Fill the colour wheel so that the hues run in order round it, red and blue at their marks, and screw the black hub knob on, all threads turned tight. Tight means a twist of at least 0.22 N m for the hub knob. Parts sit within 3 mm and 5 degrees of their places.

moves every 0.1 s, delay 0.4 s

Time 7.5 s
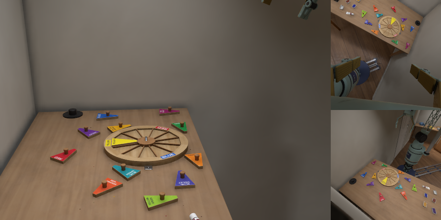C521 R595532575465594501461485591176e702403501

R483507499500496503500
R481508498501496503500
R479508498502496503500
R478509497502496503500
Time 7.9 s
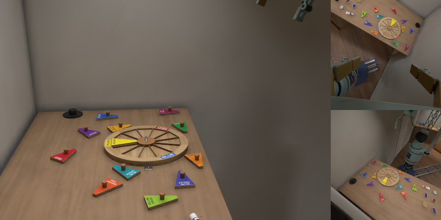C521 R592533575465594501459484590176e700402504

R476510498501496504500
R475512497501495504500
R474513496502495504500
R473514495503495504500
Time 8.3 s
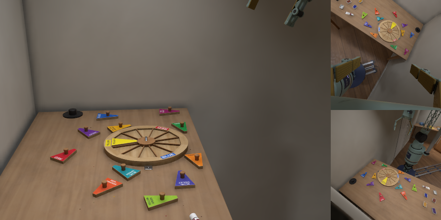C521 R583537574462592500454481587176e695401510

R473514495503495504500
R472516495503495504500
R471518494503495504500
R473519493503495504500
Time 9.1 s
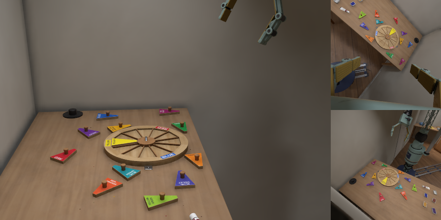C521 R561549571456590501444472578176e678400523

R477525491506494501500
R478526491506495501500
R480527490507495500500
R483527490508495499500
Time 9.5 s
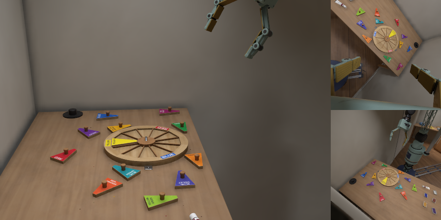C521 R550559568454589503439465571176e664401529

R484528490508495499500
R487528490508495499500
R489528491509495498500
R491528490510495497500
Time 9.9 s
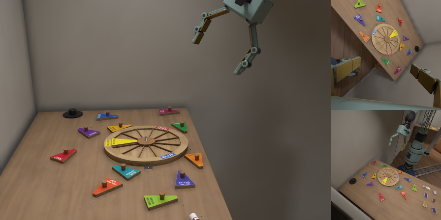C521 R541569565453588507434460564176e648403533

R494529491511495496500
R497529492511494495500
R500528493511494495500
R501527492511494494500
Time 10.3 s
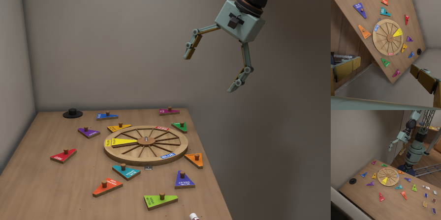C521 R535583561455588515428454552176e632407534

R501524490512492494500
R500519487511491495500
R499515484511490495500
R498512483510489495500
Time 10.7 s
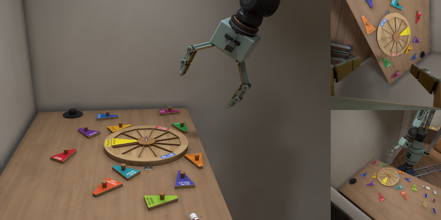C521 R533596558460588526421453539176e615413530

R499511482510489495500
R499509483510489495500
R498507482510488495500
R497505482510487495500
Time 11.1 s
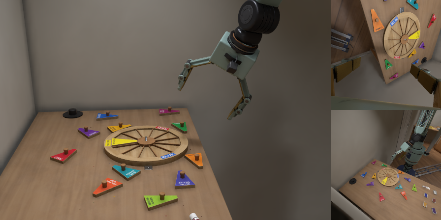C521 R533603554463586534414454523176e602419523

R496502481510487496500
R494501481511487496500
R494500482510487496500
R495500482510487496500
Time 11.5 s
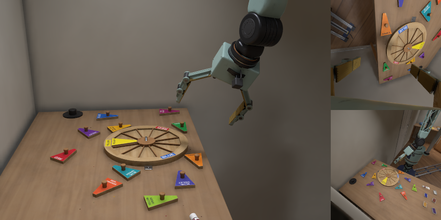C521 R532608545463583542408460498176e595424513

R495500482509488496500
R495499482509488497500
R496498484509489497500
R497499484509490497500
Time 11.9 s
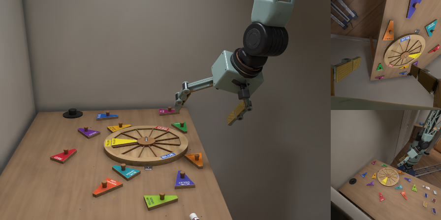C521 R530608537460579547409468474176e592427504

R497499485508491497500
R498499486507491497500
R498498487507491498500
R498499488507492498500
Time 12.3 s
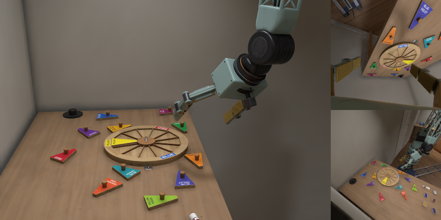C521 R528608530455575549413478455176e590429496

R498499489506494498500
R499499491505495498500
R499499491505495498500
R499499492504495499500
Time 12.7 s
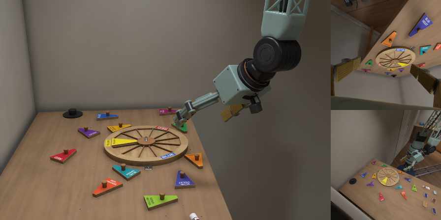C521 R527607524452571551420488442176e589431489

R500500494503496499500
R500500496503497499500
R499500496
R499499497501499500500
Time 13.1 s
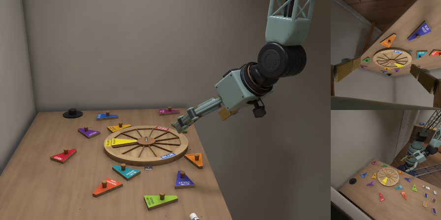C521 R527607520450568553425496434176e589433484

R500499499
hold
hold
hold
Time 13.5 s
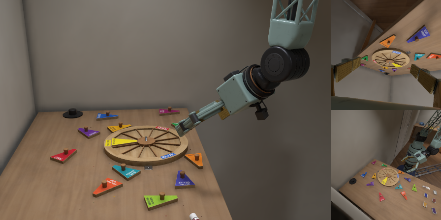C521 R526607518448567554428500431176e589434481

hold
R500507500500500500460
R500516500500500500460
R499526500500500500460
R500531500500500500460
R500528500500500500460
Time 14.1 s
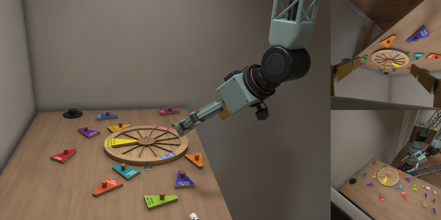C521 R526607518448567553428500430176e589434481

R500521500500499500460
R500510500500499500460
R500504500500500500460
R500500500500500499460
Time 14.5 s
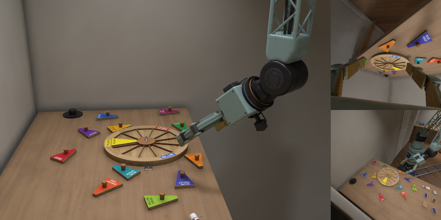C521 R526616518448567554428500431144e580442477

R500499500500500499460
R500500500500500500462
R500500500
hold
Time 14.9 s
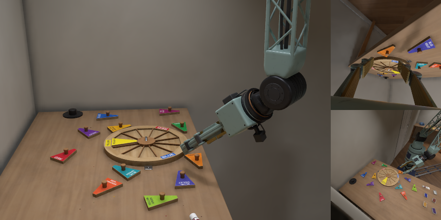C521 R526622518448566554428500430094e575448474

hold
hold
R500507500499500500500
R499513500
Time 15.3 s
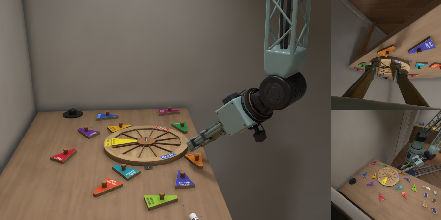C521 R526622518448566554428500430034e575448474

R499516501
R500514500
R500510500
R500506499
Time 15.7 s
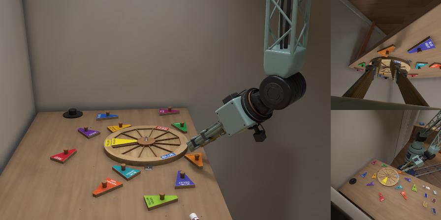C521 R526623518448567553428500431034e574448474

R500503500
R500501500
hold
R500500500500500500466
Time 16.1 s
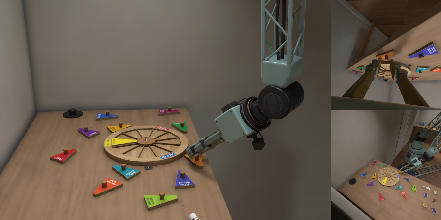C521 R526628518448567553428500430034e569454472

R500500500
hold
hold
hold
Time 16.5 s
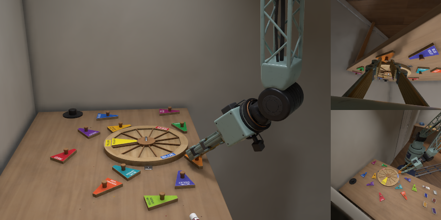C521 R526629518448567553428500430034e569455472

hold
hold
hold
R500493500
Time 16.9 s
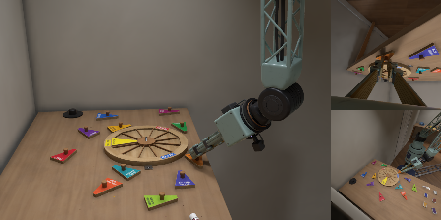C521 R526629518448567553428500430013e569455472

R500485500
R498475503500499500500
R492470507501497500500
R479475518501495500500
R467485528502493501500
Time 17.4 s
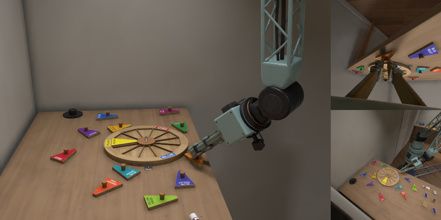C521 R526627518448567553428500430013e569454472

R459494535502492502500
R459497535502491502500
R459499535502491503500
R459501535502491503500
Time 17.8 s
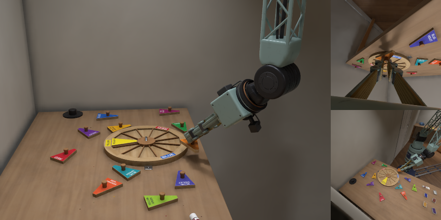C521 R520617523446566551432501427013e577444481

R460500535502491503500
R460499535502490503500
R459501535502490503500
R460503535502491503500
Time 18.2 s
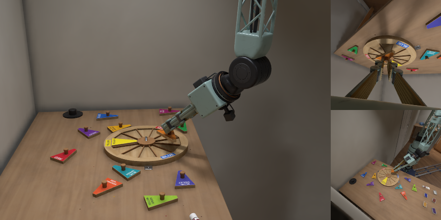C521 R503616538440565547441503420013e571444499

R464506531502492502500
R471508525501493502500
R484512514500495502500
R495514505
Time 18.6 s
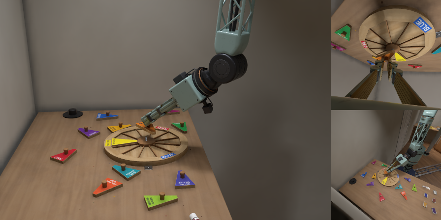C521 R486616553433562541451504413013e565447517

R500510500
hold
hold
R500500499
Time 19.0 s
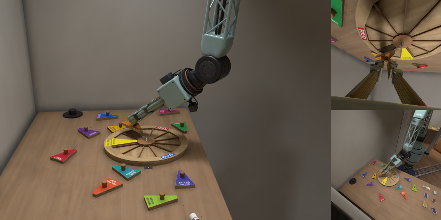C521 R476620562429560536458505409013e560452529

hold
hold
R500504499
R500508499
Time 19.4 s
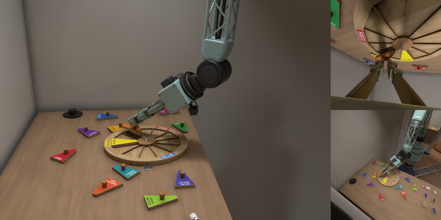C521 R476621562428560536458504409013e558455530

R499509499
R500507499
R502504498
R502502497
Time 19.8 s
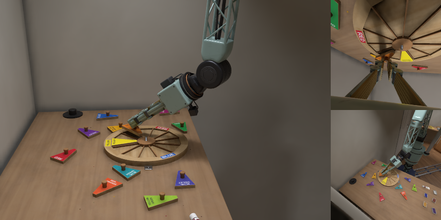C521 R476623562428560536458504409013e558455530

R502501498499499499500
R501502499497500497500
R500503500495500496500
R500503501494500496500
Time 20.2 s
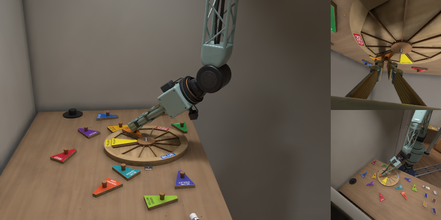C521 R476625561428560536458504409013e555458530

R500503501495500497500
R500502501497500499500
hold
hold
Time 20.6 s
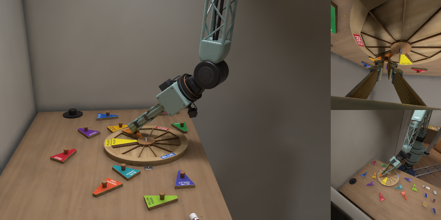C521 R476626561430563534458503409013e557456531

R500501499500500500510
hold
hold
hold
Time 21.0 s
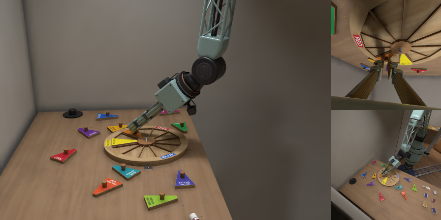C521 R476626561432567531458499409013e559455533

R500499501
R500493500
R499487502
R495482509500504500500
R489482519500509500511
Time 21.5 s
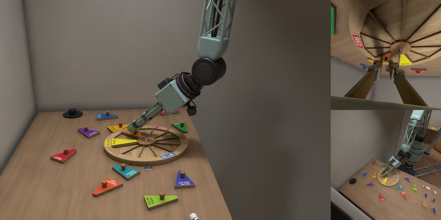C521 R476626561432567531458499409023e558455533

R481486529501513500500
R476492538501516501500
R472498543502517501500
R473499543502517502500
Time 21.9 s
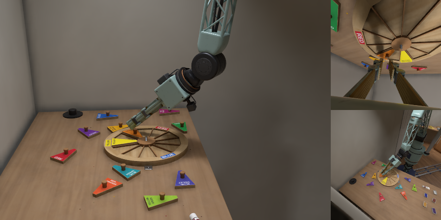C521 R475622563432566532457499410023e562451533

R473499543502518502500
R473500544503518501500
R472501543503517501500
R474502542503517502500
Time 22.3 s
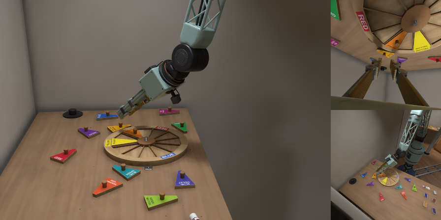C521 R466618578440566545440499420034e561453535

R476504538503515502500
R480506531503513501500
R487508522503510501500
R492509513502506501500
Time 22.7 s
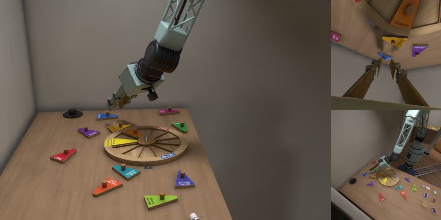C521 R455618596452565559422500437034e554461538

R497506506
hold
R500501500501500501500
R500501500
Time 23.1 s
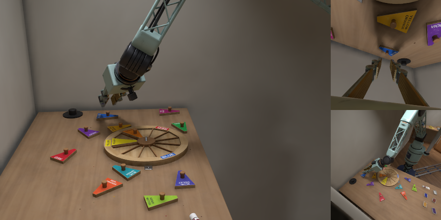C521 R447620608463564568412500452034e546472541

R500502500
R500506500501500501500
R499513499502500501500
R499517500
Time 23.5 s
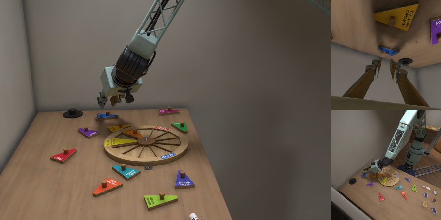C521 R446622610465562570411500455034e545474541

R500514500
R501510500
R500506499
R500502500
